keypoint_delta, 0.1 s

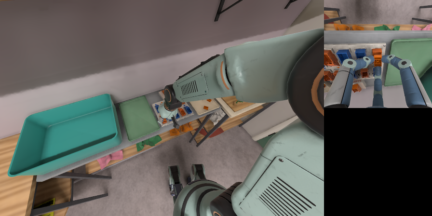R 11 540 301, -17 98 14, -98 -18 10, 19, tips 0 -18 146, 15 8 146, -15 9 146. Camera 592, 0 83 56, 100 0 0

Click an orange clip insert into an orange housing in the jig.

R501500500484497501513503498t500505498i495496497m505497497
